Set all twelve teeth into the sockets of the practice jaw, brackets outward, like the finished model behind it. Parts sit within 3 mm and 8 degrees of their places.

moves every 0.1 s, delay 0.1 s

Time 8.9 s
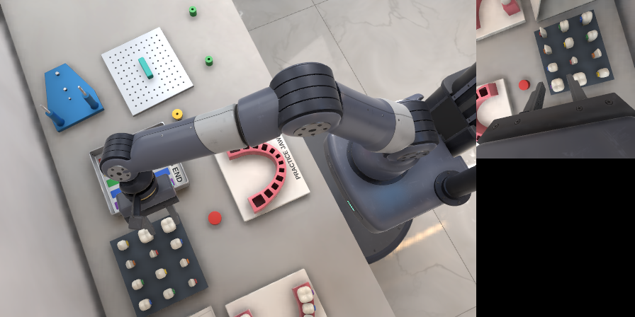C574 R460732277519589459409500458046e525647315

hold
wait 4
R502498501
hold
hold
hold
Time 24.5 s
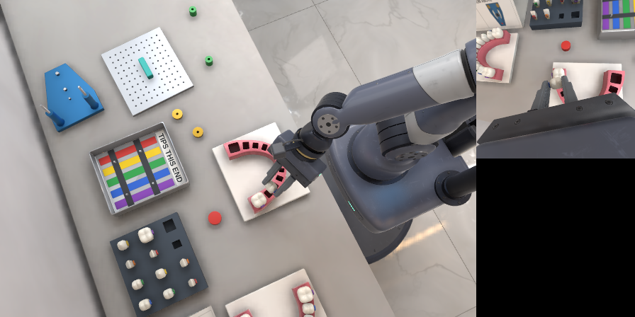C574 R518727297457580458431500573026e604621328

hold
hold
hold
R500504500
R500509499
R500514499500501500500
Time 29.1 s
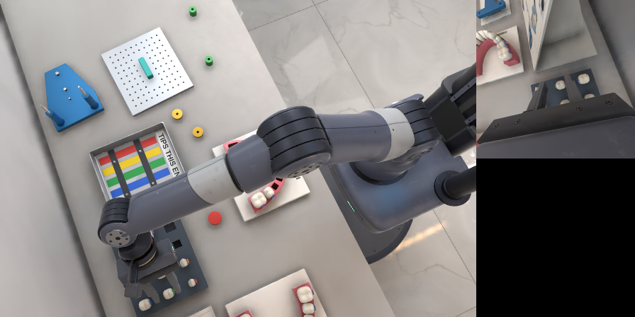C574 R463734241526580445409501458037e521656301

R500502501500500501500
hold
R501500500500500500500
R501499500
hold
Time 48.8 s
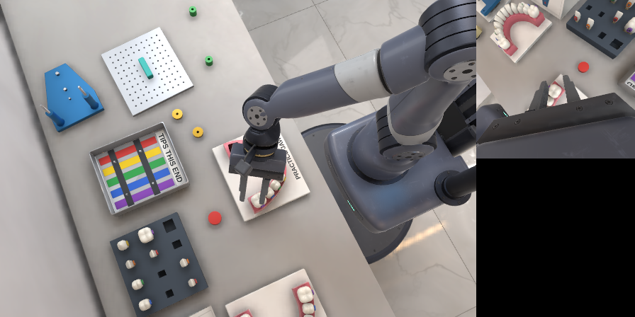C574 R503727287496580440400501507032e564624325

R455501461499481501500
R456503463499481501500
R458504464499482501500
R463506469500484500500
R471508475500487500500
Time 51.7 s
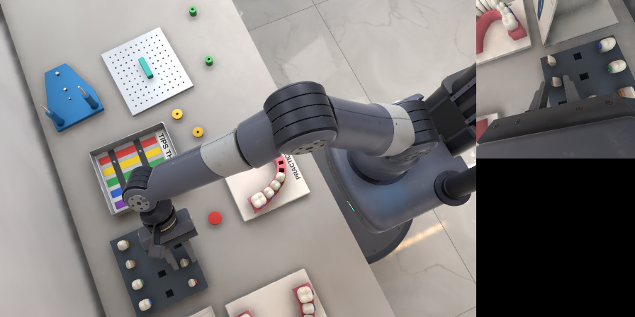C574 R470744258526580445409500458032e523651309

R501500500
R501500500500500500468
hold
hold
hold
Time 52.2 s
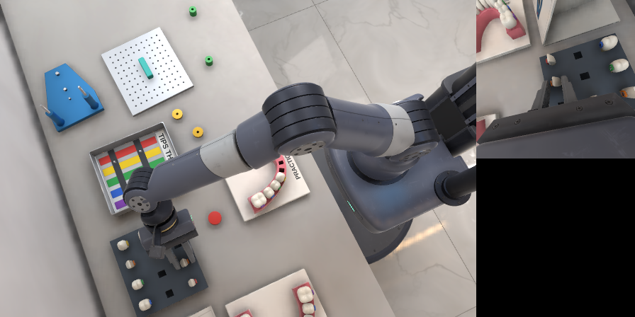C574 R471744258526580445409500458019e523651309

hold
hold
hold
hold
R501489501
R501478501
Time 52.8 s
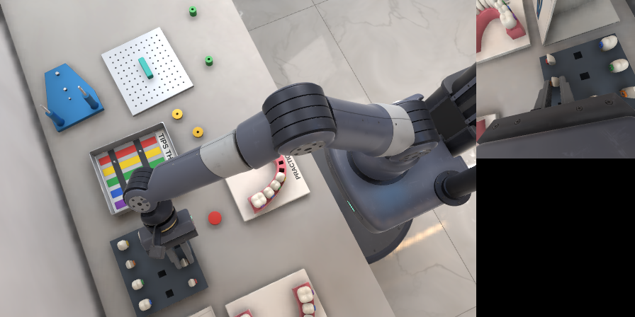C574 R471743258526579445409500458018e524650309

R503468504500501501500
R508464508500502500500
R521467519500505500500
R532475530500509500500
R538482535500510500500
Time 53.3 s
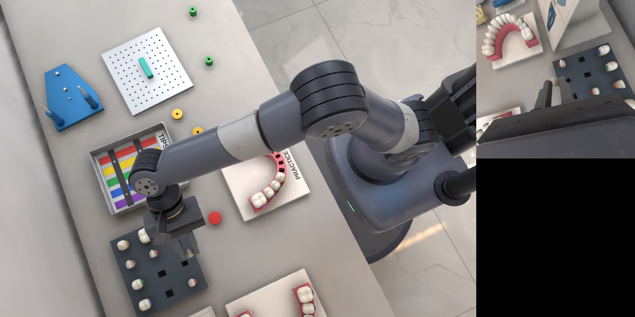C574 R479727266520580443406500466018e538637315

R540488537500510500500
R541493538500510499500
R541495538501511499500
R541498538501511500500
R541499539500511500500
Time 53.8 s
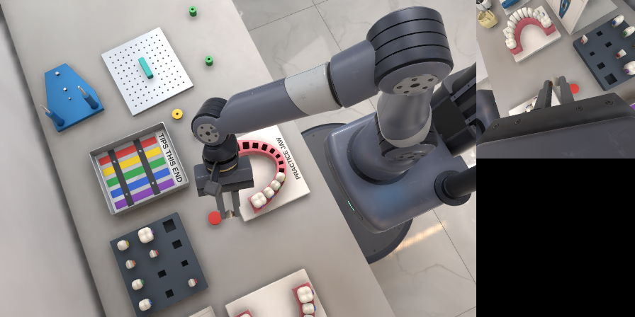C574 R501723286508580440401500486018e562624325

R540501538500510499500
R540502538501510499500
R536503534501509500500
R531504530500508500500
R524505524500507499500
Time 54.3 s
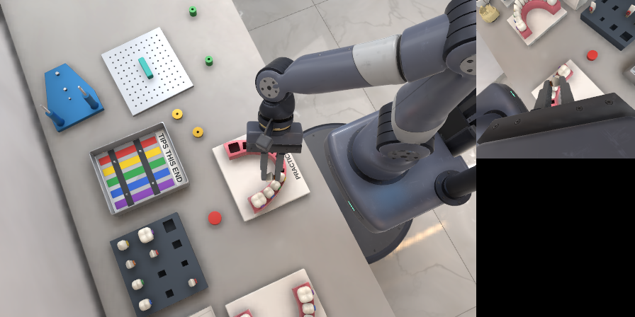C574 R521724306497579439400499505018e583620328

R518506519501505499500
R512506513501503500500
R507505508500502500500
R504503504
hold
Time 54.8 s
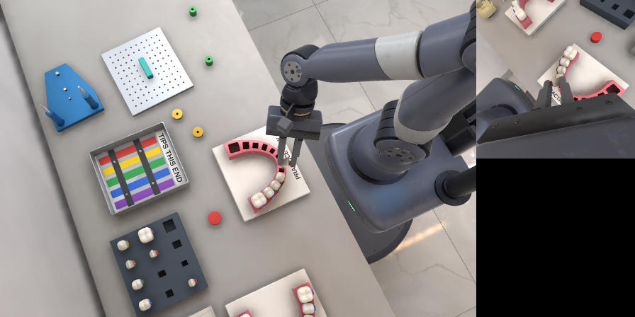C574 R527727312493580440401500511018e587620327

hold
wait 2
R499500500
R498501500
hold
hold
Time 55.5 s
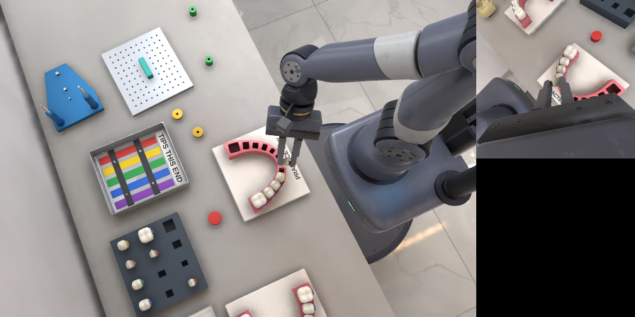C574 R527727312494580440401500511018e586620328

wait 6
R500504500
R500509500
R499514500
R499516500
R500516500
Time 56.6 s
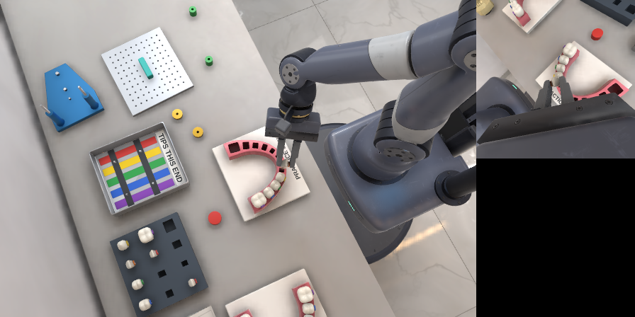C574 R527732312494580440401500511018e580621330

R500515500
R500513500
R500512501
R501510501
R500508500
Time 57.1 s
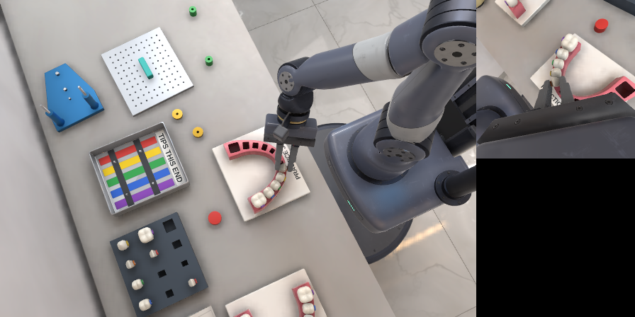C574 R527739312494580440401500511018e573622332

R500505500
R500504500
hold
hold
R500502500501500500510
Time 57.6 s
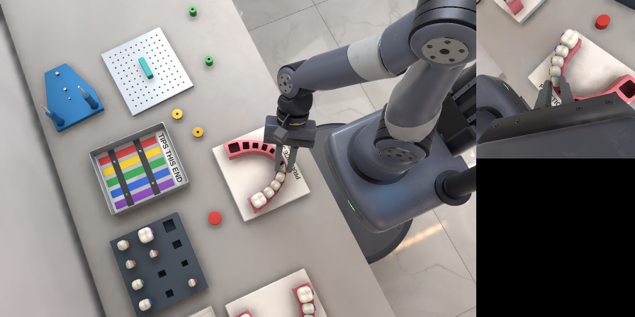C574 R527741312493579439401500511018e571622333

R500502500501500500507
hold
hold
R499496500
R499486500
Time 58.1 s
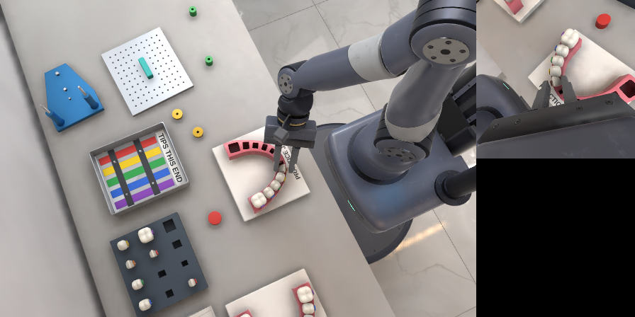C574 R527741312493580440401500511025e572622333

R496478495500499500500
R491474487500497500500
R481476476500494500505
R472483466500491500500
R466490459500490500500
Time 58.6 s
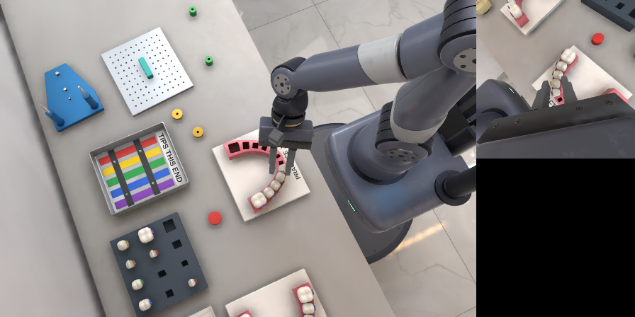C574 R521730304497580440400500504030e577621328

R464493456499490500500
R465495456499490500500
R465497456499489500500
R465500457499489500500
R463501456499490500500
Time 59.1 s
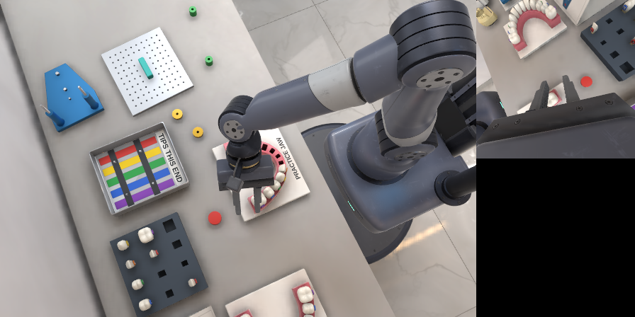C574 R502727280510580441401500484030e557626322

R465502457499490500500
R464504457499490501500
R467506460500490501500
R470507464500491500500
R476508471499493500500
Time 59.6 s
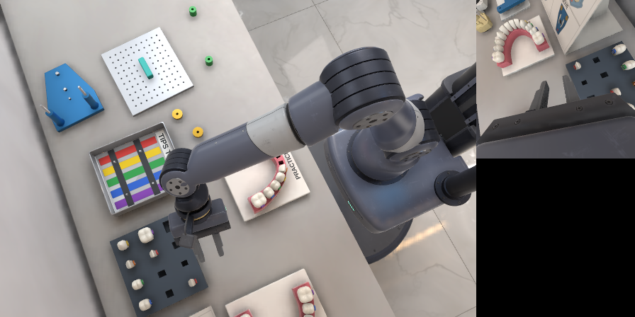C574 R483729257521580444406501465030e537638310

R482509478499495500500
R488509486499497501500
R493509492500498501500
R496507496
R499504499
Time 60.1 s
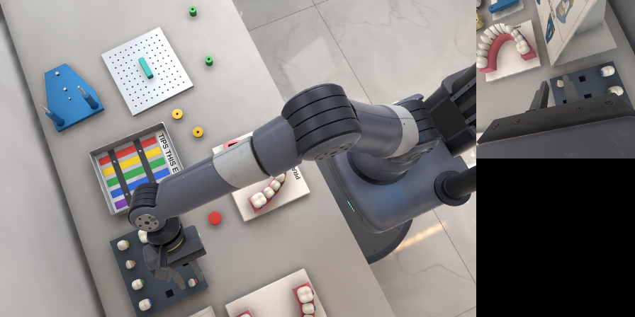C574 R475734247525580446409500458030e529646305

R501502501499500500500
hold
hold
R500500501
hold
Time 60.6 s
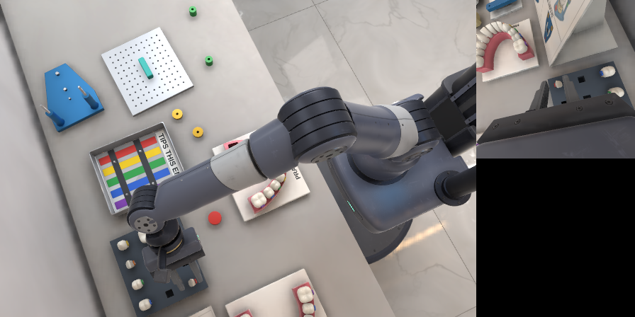C574 R475735247525580445409500458030e529646305

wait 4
R502498501
hold
R502499501
hold
hold
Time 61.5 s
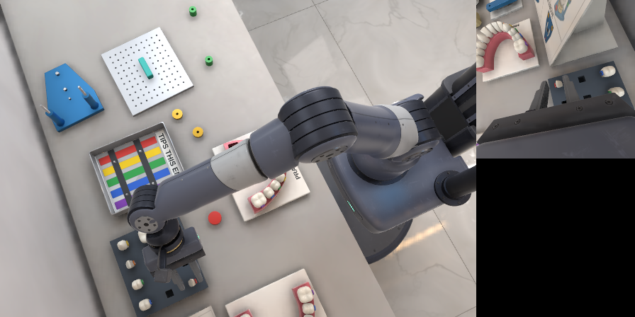C574 R475735247525580445409500458030e529646305

R500505500
R500511500
R500515500
R500516500
R501514501
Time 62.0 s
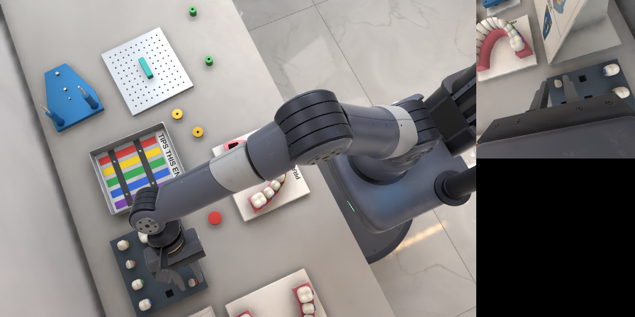C574 R475740247525580445409500458030e527649304

R501510501
R501505501
R501502501
hold
hold
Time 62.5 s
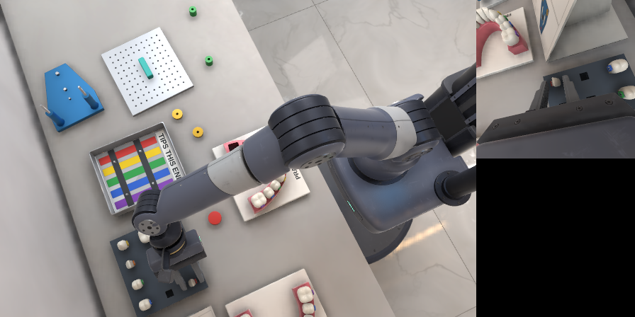C574 R475744247525580445409500458030e526650304

R501500501500500500470
hold
hold
hold
hold
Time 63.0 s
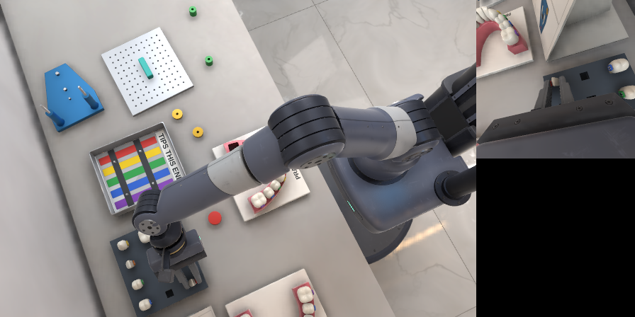C574 R475745247525580445409500458017e526650304

hold
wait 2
R500488500
R501477501
R504467506
R509463512
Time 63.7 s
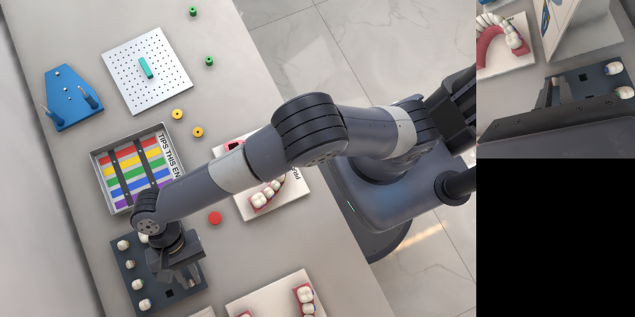C574 R476738247525580445409500458017e529646305

R520467526500502500500
R531476540500503500500
R535483548500504500500
R536490548500503499500
R537494548500503499500
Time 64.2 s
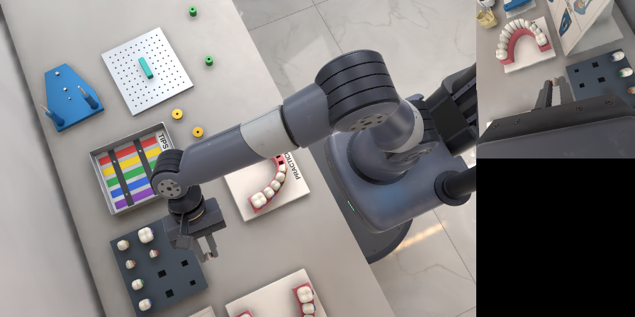C574 R489724266522580444407500463017e547631317

R537496549501504500500
R537498549501504500500
R537500550500503500500
R537501551500503500500
R537502549501503499500
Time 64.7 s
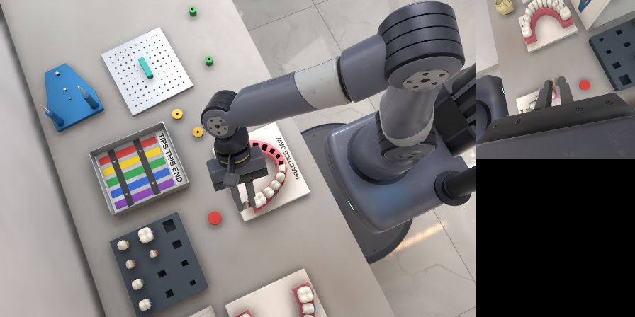C574 R509723292518579442405499470017e565623327

R534504544501503499500
R529505539501503500500
R522506531501502500500
R517506524500501499500
R512506516500501499500
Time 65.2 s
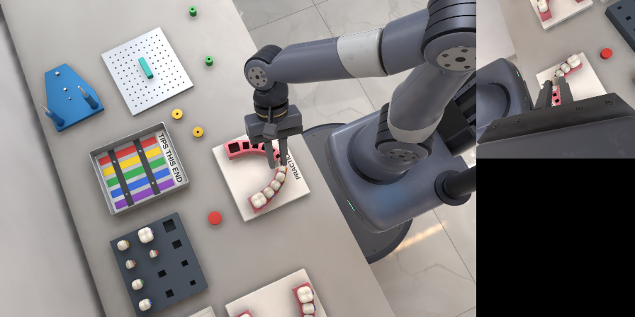C574 R524726313515580441403500475017e575621331

R507506510
R503504505
R501501502
hold
hold
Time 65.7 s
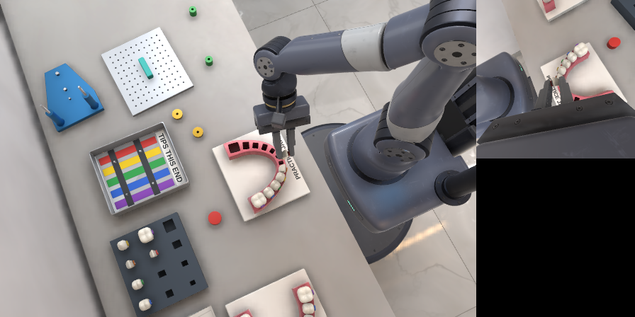C574 R527727317515580441403500476017e575621332

hold
hold
R499500500
R499501500
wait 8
R499504500
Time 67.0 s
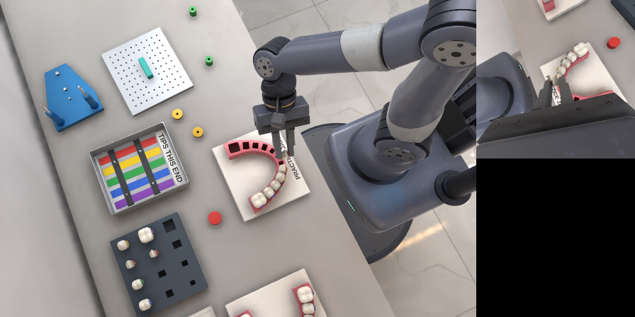C574 R527728317515580441403500476017e574622332

R499509500
R500513500
R500515500
R500516500
R500515500
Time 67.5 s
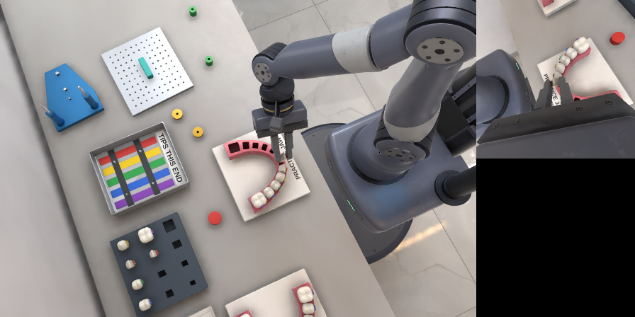C574 R526735317515580441403500476017e568623334

R500513501
R500511501
R500510500
R500508500
R500505500
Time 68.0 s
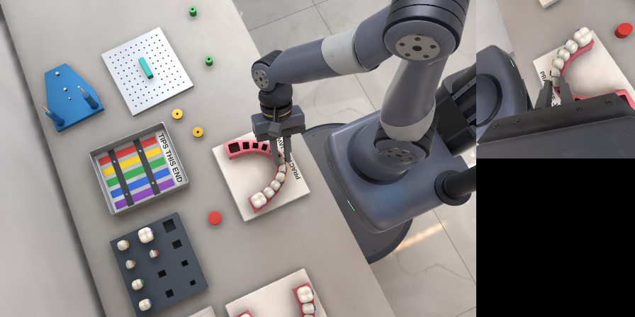C574 R526741317515580441403500476017e563625336

R500503500
hold
hold
R500501500501500500510
R500501500501500500507
hold
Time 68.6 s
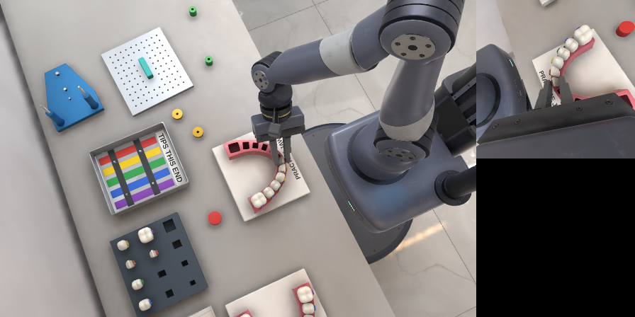C574 R527741317515580442403501476025e562625336

hold
R500496500
R500486500
R495477495
R484473488500499500500
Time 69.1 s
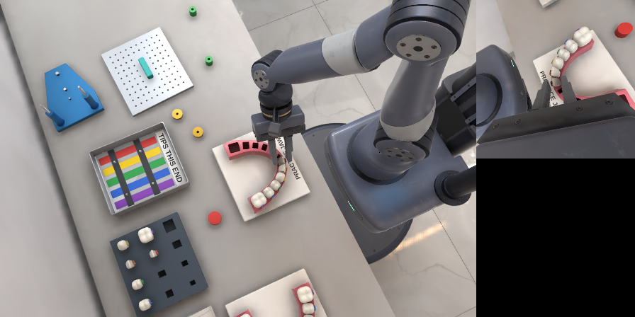C574 R526737317515580442403500476024e567623334

R471477479499498500506
R459484471499497500500
R452490465500496500500
R451493464500496500500
R450496464499497500500
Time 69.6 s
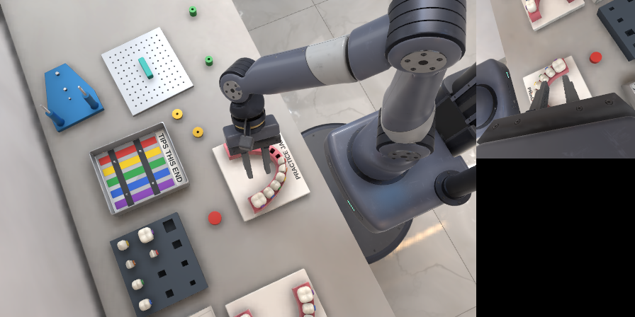C574 R506728302518580443404501470030e557626329

R450498464499497501500
R449499464499497501500
R449500464500497500500
R450502464500497500500
R451504465499496501500
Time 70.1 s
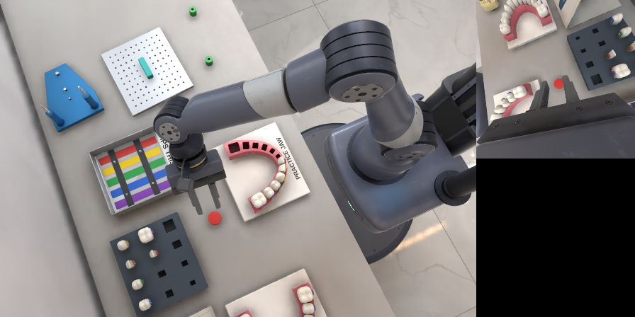C574 R479727282522580444407501464030e536638321

R453506466499496501500
R459507471
R466508476499498501500
R473509482
R482509488500499500500
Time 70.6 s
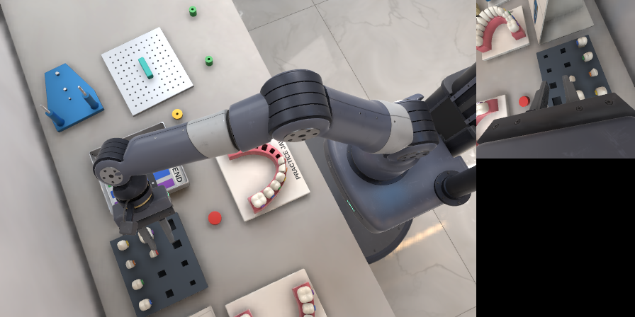C574 R457731265525580445409500458030e518656313

R490509493
R495507497
R498504500
R500503501
hold
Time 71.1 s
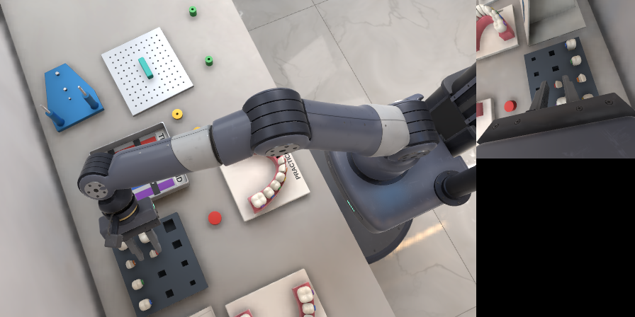C574 R452735262526580446409501458030e515660311

hold
hold
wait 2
R502499501
hold
hold
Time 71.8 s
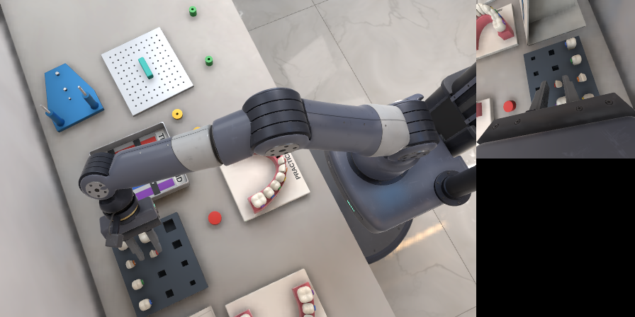C574 R453735262526580446409501458030e515660311

R501499500
hold
R501500500
R500505500
R500511500
R500515500
R501516500
R501513500
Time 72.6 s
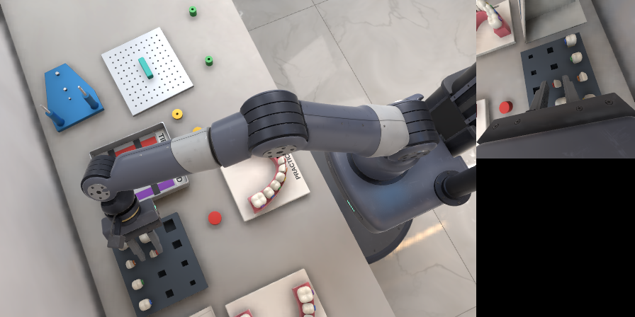C574 R452740262526580446409501458030e514663311

R501509501
R501505501
R500503501
hold
hold
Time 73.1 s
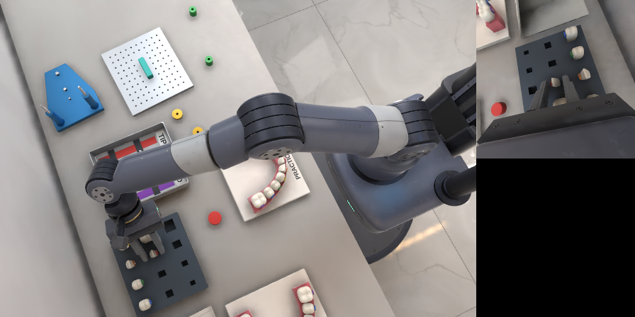C574 R452745262526580446409501458030e513664311

R501499500500500500470
hold
hold
R501499501
hold
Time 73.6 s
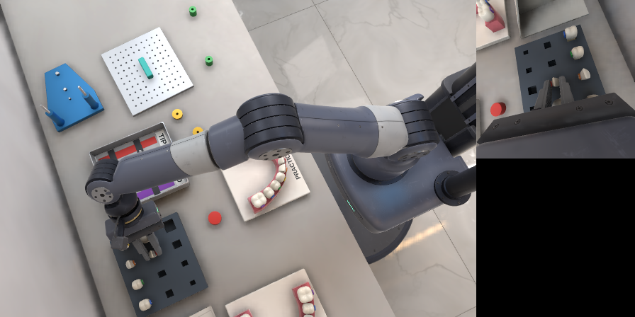C574 R452744262526580446409501458017e513664311

hold
hold
R501488500
R502476501
R507466505
R514463511499499500500
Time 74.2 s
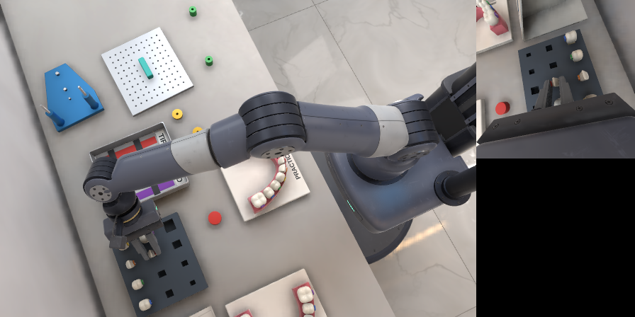C574 R453738263526580446409501458017e516659312

R528468523499497500500
R542476534500497500500
R549484539500497500500
R551490541500496500500
R552494542501495500500
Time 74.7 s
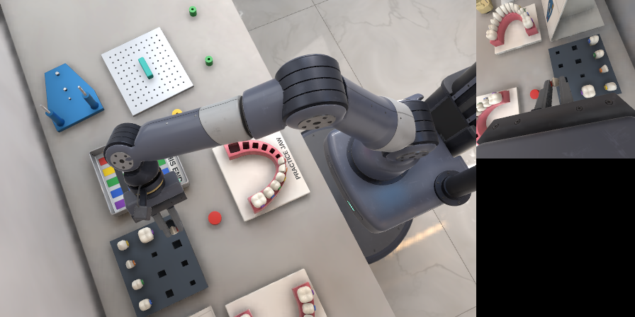C574 R472724278527579446411499454017e533640320

R552496542501496499500
R551498541500496499500
R551499541500496500500
R551501541501496500500
R551502541501495499500
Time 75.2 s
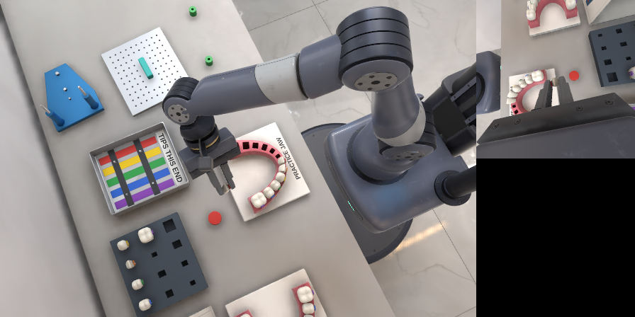C574 R499723300530580448414499448017e553628329

R547504537500496499500
R541505532500497499500
R533505526501497500500
R524505521501497500500
R516506514
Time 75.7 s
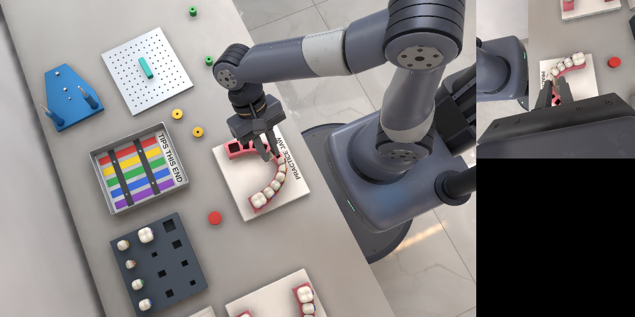C574 R521725317534580450418499443017e564624333

R510506509
R505504504
R502501502
hold
hold
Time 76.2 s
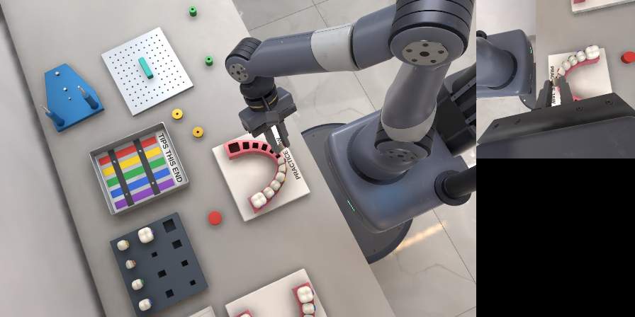C574 R525727321535580451418500442017e565624333

hold
hold
R499500500
R499501500
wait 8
R499504500
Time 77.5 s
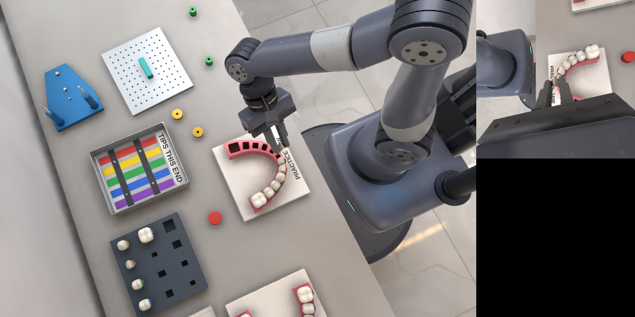C574 R525728321535580451418500442017e564624333

R499509499
R499513499
R500515500
R500516500
R501515500
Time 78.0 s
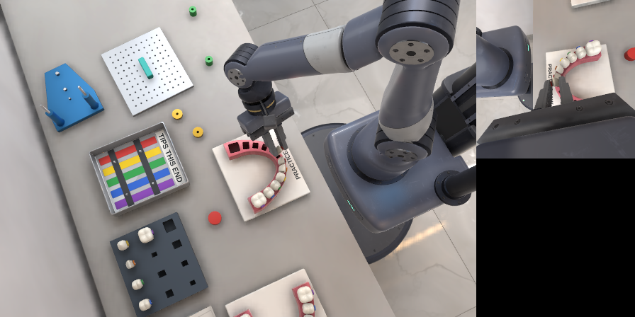C574 R524734321535580451418500442017e559626335

R500513500
R500511501
R500510500
R500508500
R500505500
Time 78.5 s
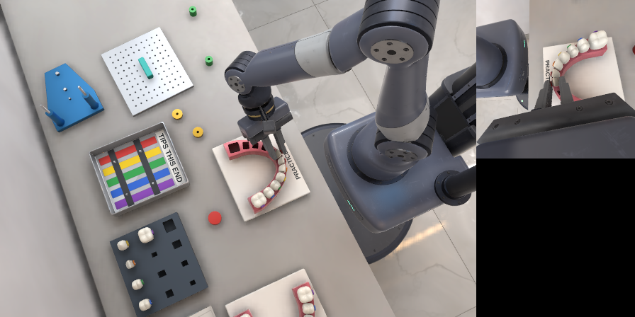C574 R524740321535580451418500442017e554628336

R500504500
hold
hold
R499502500500500500510
R499502500500500500507
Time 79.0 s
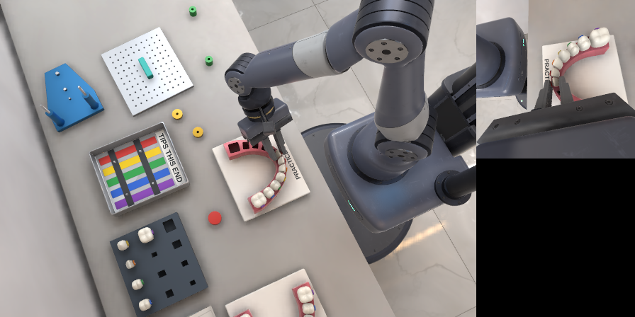C574 R524741321535579450418500442018e553628336

hold
hold
R501494501
R501484501
R495476496
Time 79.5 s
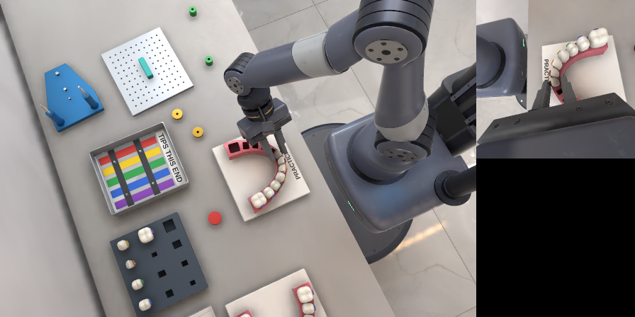C574 R524739321535580450418500442024e555627336

R484474487500501500500
R471478478500502500508
R459484470500502500500
R453491464500503500500
R451494463500503500500
